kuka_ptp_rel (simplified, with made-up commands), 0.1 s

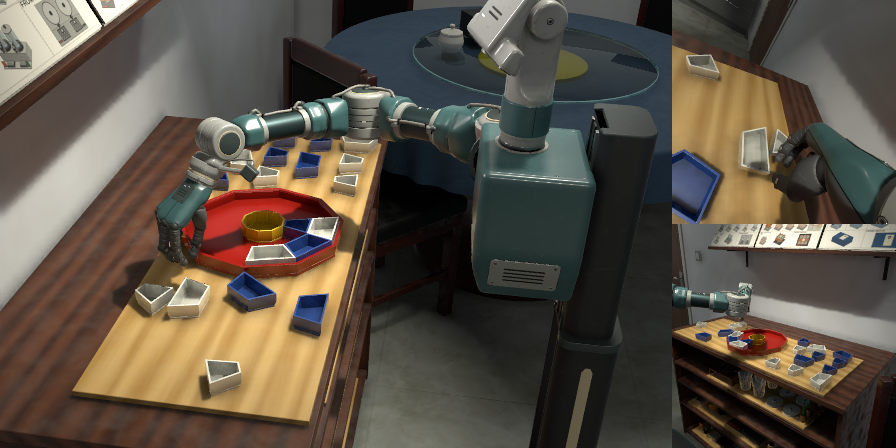R joints 78 41 -79 86 88 -57 -13, 618 -77 95, -1 -1 -100, 57 82 -1, 13, tips 15 33 124, 24 61 125, 6 61 125, -10 40 66, -21 39 59. Torso joints 655. Base. Camera 174 1240 944, 11 -86 -49, -99 -14 3

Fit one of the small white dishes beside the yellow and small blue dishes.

PTP_REL {A1 0.22, A2 -3.44, A3 -0.78, A4 -3.70, A5 -0.90, A6 1.11, A7 0.93}
GRIP(13.2)
